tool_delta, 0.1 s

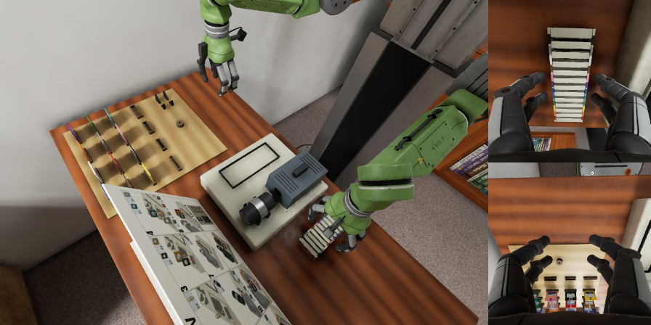R -41 473 588, 0 100 0, 63 -1 -77, 60, tips 19 -38 147, 18 38 147, -18 38 146, -18 -38 146. L 268 593 198, 0 100 0, -63 0 77, 74, tips 18 45 147, 18 -45 147, -18 -45 147, -18 45 147. Base. Camera 623, 7 83 55, 100 -8 0

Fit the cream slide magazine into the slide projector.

R500500500500500500499t500500500i500500500r500500500 L500500507500500500499t500500500i500500500m500500500r500501500 B500500500
